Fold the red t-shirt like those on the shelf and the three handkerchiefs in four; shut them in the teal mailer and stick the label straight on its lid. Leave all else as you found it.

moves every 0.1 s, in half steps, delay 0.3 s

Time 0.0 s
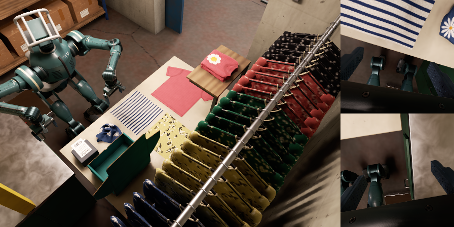C557 R329842425499600500443500418110e256780440 L420841495500600500442499418110e419796570

hold
E509499
E532497
E564494
E597492
E622490
E635489
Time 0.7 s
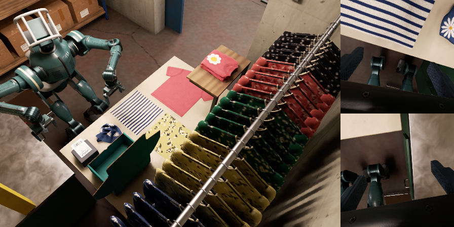C557 R329842425499600500443500418110e256780440 L420841495500600500442499418110e419796570

E633488
E617490
E589492
E554495
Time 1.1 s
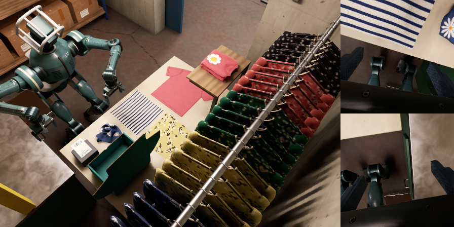C557 R329842425499600500443500418110e256780440 L420841495500600500442499418110e419796570

hold
hold
hold
hold
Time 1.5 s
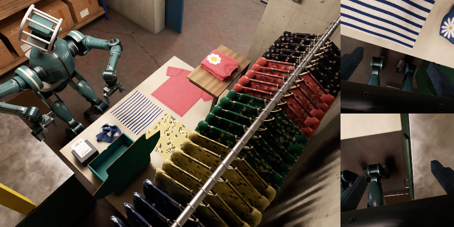C557 R329842425499600500443500418110e256780440 L420841495500600500442499418110e419796570

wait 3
R500494500 L500496500
R500486500e500486500 L500486500e500486500
R500476500e500474500 L500476500e500474500
R500468500e500466500 L500468500e500466500
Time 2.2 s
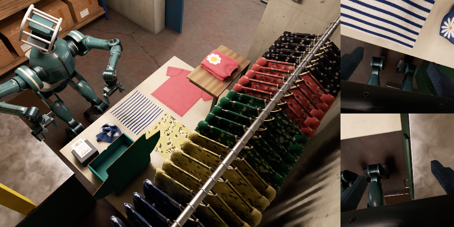C557 R329841425499600500443500418110e256780441 L420840495500600500443500418110e419796570

R500462500e500462500 L500460500e500462500
R500452500e500456500 L500450500e500456500
R500446500e500454502 L500448500e498454500
R500454500e500458502 L500454500e498458500
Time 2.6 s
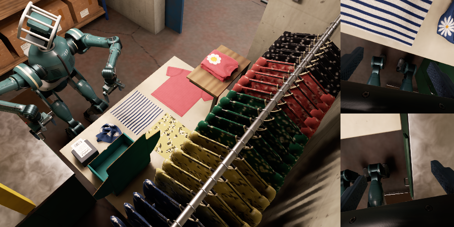C557 R329834425499600500443500418110e256773441 L420833495500600500442499418110e418789570

R500464500e500462500 L500464500e500462500
R500464500e500462498 L500464500e500462500
R500460500e500460500 L500460500e500460500
R500462500e500460500 L500462500e500462500
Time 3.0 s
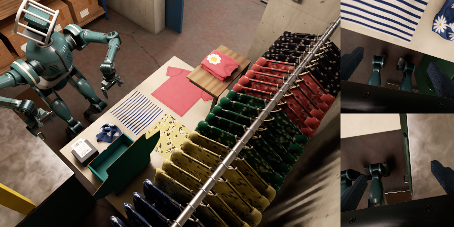C557 R329824425499600500443500418110e256764441 L420823495500600500442499418110e418780569

R500460500e500460500 L500460500e500460500
R500460500e500460500 L500462500e500460500
R500462500e500462500 L500462500e500462500
R500464500e500462500 L500464500e500464500
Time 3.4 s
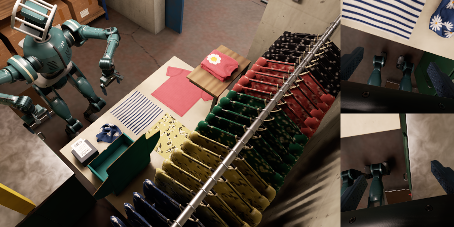C557 R329815425499600500443500418110e256755441 L420814495500600500442499418110e418771569

R500462500e500462500 L500460500e500462500
R500462500e500462500 L500462500e500462500
R500462500e500462500 L500464500e500462500
R500462500e500462500 L500462500e500462500
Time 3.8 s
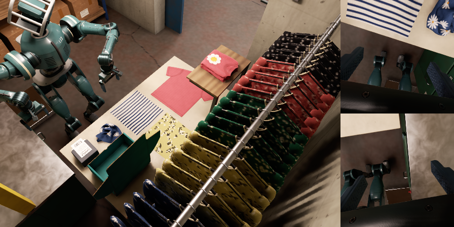C557 R329807425499600500443500418110e256747441 L420806495500600500442500418110e418762569

R500464500e500462500 L500462500e500462500
R500464500e500462500 L500464500e500462500
R500464500e500462500 L500464500e500462500
R500462500e500462500 L500462500e500462500
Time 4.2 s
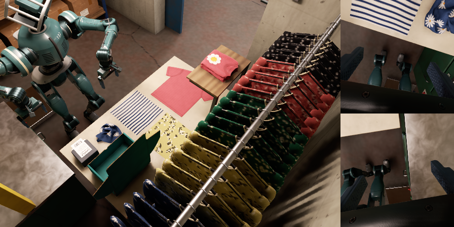C557 R329798425499600500443500418110e256738441 L420797495500600500442499418110e418754569

R500462500e500462500 L500462500e500462500
R500462500e500462498 L500462500e500462500
R500462500e500460498 L500462500e502462500
R500466500e500460498 L500466500e502462502
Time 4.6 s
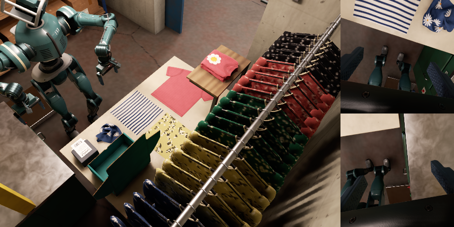C557 R329790425499600500443500418110e256730441 L420789495500600500442499418110e418746569

R500474500e500466498 L500474500e502466502
R500484500e500480500 L500484500e500478502
R500492500 L500492500
hold
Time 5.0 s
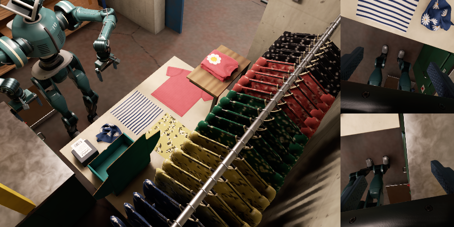C557 R329783425499600500443500418110e256721440 L420781495500600500443499418110e419737570

hold
hold
R508498518500500500460 L496500538500500500460
R514498538500500500460 L495500574500500500460
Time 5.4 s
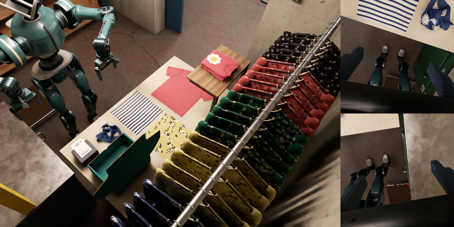C557 R329782425499600500443500418110e256721441 L420781495500600500443500418110e418736570

R518496548500500500460 L495498590500500500460
R518496546500500500460 L493498590500500500460
R516498544500500500461 L491498586500500500462
R516500544 L491498586
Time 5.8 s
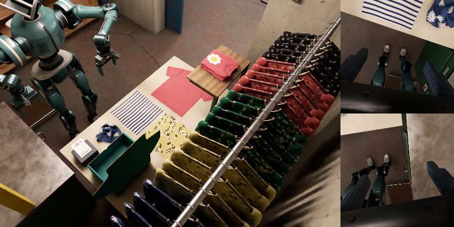C557 R332781432499600500443500418089e258718441 L419781508500600499443500418088e423737582

R518498544 L493498588e503502584
R518496544 L493500588e497500582
R518498544500500498500 L493500588
R516498544 L493498586
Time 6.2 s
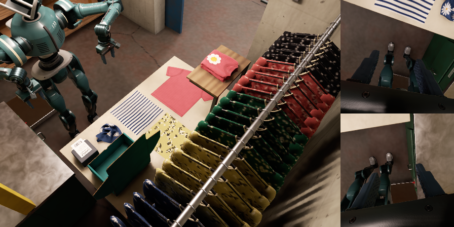C557 R336781441499600500443500418053e262713443 L418780527500600499442499418052e425738601

R518496544 L493498586
R518496544 L493500586
R518498544 L493500586
R516498542 L491498580
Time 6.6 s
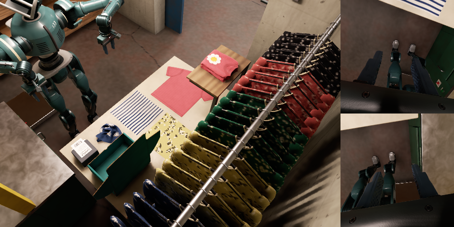C557 R340780451500600500443500418050e267708445 L416780546500600499443499418050e422740620

R510498526 L494498550502500500500
R502500508
hold
hold
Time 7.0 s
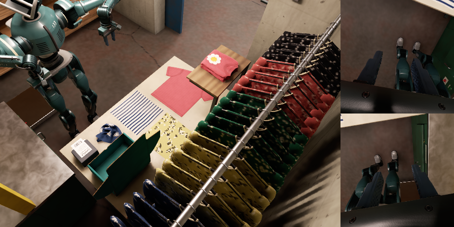C557 R343780460500600500443500418050e272704447 L415780562500600499442500418050e416744635

hold
L500500502
R500498500 L500500502
R502498500
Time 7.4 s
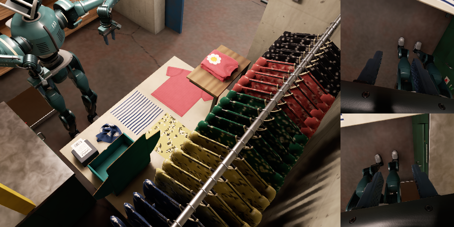C557 R343780459500600500443500418050e272704447 L415780562500600500442500418050e416744635

hold
hold
hold
hold
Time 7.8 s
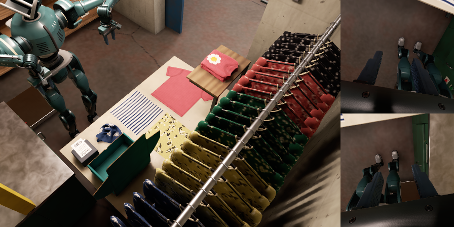C557 R343780459500600500443500418050e272704447 L415780562500600500443500418050e416744635

B501501500
B502504500
R500500500 L502500500 B504508499
B506511498
B508513498
B509515499
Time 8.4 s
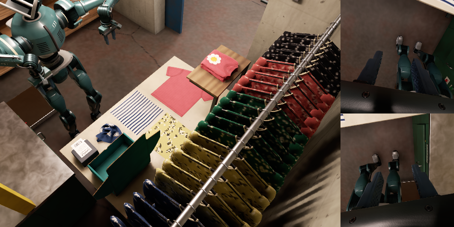C557 R345780460500600500443500418050e273704448 L416780563500600500442500418050e418744636

B510518498
B512521497
B514524497
B515526498
